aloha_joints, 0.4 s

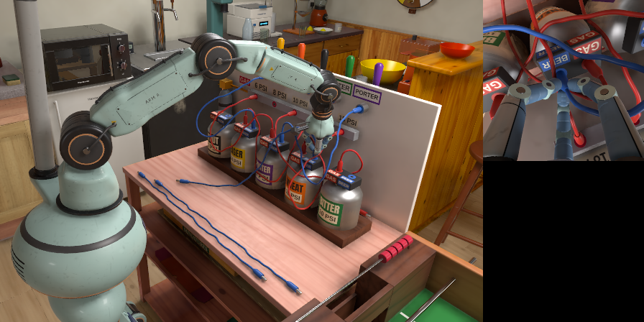R joints 20 50 59 21 59 -74, 665 -170 242, 24 21 -95, 68 66 32, 7, tips 0 -12 146, 10 9 147, -8 5 147. Torso joints 311. Base. Camera -305 -945 844, 57 67 -47, 78 -63 3
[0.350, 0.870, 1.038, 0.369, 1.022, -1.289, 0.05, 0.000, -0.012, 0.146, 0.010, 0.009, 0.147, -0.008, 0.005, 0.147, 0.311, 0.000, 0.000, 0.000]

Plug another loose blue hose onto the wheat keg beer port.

[0.350, 0.871, 1.020, 0.356, 1.049, -1.276, 0.00, 0.000, -0.012, 0.145, 0.006, 0.004, 0.144, -0.004, 0.003, 0.144, 0.310, 0.000, 0.000, 0.000]
